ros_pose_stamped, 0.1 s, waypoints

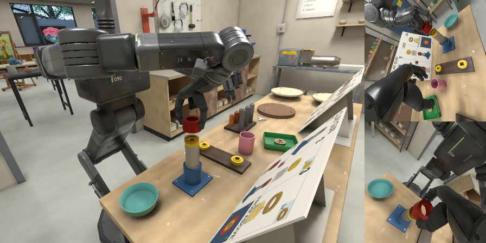R 465 -81 1021, 0 0 -100, -100 3 0, 48, tips 15 13 125, 24 76 125, 6 77 125, -10 43 56, -22 42 51. L 455 213 1023, 26 14 -96, -48 88 0, 58, tips 15 -10 124, 24 -83 125, 6 -83 125, -10 -40 66, -22 -39 60. Base. Camera 739 -473 1247, -56 71 -42, 80 60 -4
right_pose: {position: {x: 0.4651, y: -0.0806, z: 1.0215}, orientation: {x: -0.698, y: 0.716, z: -0.001, w: 0.001}}
right_gripper: {position: 0.0483}
right_thumb: {thumb_x: 0.0151, thumb_y: 0.0134, thumb_z: 0.1245}
right_index: {index_x: 0.0239, index_y: 0.0765, index_z: 0.1249}
right_middle: {middle_x: 0.0060, middle_y: 0.0770, middle_z: 0.1254}
right_ring: {ring_x: -0.0100, ring_y: 0.0429, ring_z: 0.0559}
right_little: {little_x: -0.0217, little_y: 0.0418, little_z: 0.0509}
left_pose: {position: {x: 0.4547, y: 0.2126, z: 1.0227}, orientation: {x: -0.243, y: 0.958, z: 0.036, w: 0.145}}
left_gripper: {position: 0.0582}
left_thumb: {thumb_x: 0.0146, thumb_y: -0.0102, thumb_z: 0.1243}
left_index: {index_x: 0.0241, index_y: -0.0834, index_z: 0.1252}
left_middle: {middle_x: 0.0065, middle_y: -0.0833, middle_z: 0.1251}
left_ring: {ring_x: -0.0098, ring_y: -0.0402, ring_z: 0.0664}
left_little: {little_x: -0.0216, little_y: -0.0395, little_z: 0.0595}
base: {forward: 0.0000, left: 0.0000, turn_left: 0.000}

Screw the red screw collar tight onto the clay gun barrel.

right_pose: {position: {x: 0.4651, y: -0.0806, z: 1.0115}, orientation: {x: -0.698, y: 0.716, z: -0.001, w: 0.001}}
right_gripper: {position: 0.0330}
right_thumb: {thumb_x: 0.0151, thumb_y: 0.0275, thumb_z: 0.1232}
right_index: {index_x: 0.0235, index_y: 0.0717, index_z: 0.1242}
right_middle: {middle_x: 0.0061, middle_y: 0.0688, middle_z: 0.1233}
right_ring: {ring_x: -0.0099, ring_y: 0.0425, ring_z: 0.0559}
right_little: {little_x: -0.0210, little_y: 0.0410, little_z: 0.0517}
left_pose: {position: {x: 0.4551, y: 0.2127, z: 1.0222}, orientation: {x: -0.240, y: 0.959, z: 0.035, w: 0.147}}
left_gripper: {position: 0.0586}
left_thumb: {thumb_x: 0.0147, thumb_y: -0.0102, thumb_z: 0.1243}
left_index: {index_x: 0.0240, index_y: -0.0828, index_z: 0.1252}
left_middle: {middle_x: 0.0065, middle_y: -0.0829, middle_z: 0.1251}
left_ring: {ring_x: -0.0098, ring_y: -0.0404, ring_z: 0.0659}
left_little: {little_x: -0.0216, little_y: -0.0396, little_z: 0.0579}
base: {forward: -0.0001, left: -0.0001, turn_left: 0.000}
